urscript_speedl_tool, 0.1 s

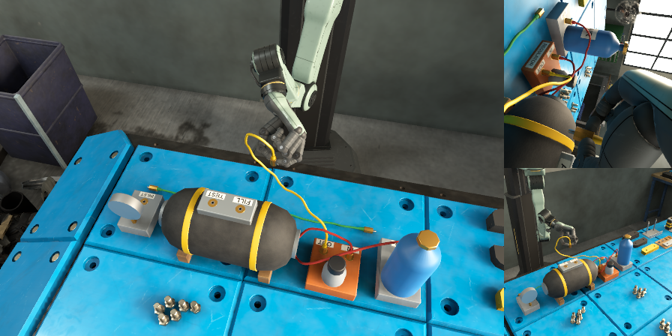R 27 766 592, -46 51 -73, 84 -1 -54, 2, tips 23 40 128, 24 69 131, 8 54 76, -14 52 67. Base. Camera 1790, -2 80 60, 100 3 0

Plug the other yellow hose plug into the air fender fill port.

speedl(in_tool([-0.048, 0.038, -0.004, -0.20, -0.24, -0.16]), a=5)
rq_move(255)
set_thumb([0.000, 0.000, 0.000])
set_index([0.000, 0.000, 0.000])
set_middle([0.000, 0.000, 0.000])
set_ring([0.000, 0.000, 0.000])
set_base([0.000, 0.000, 0.00])
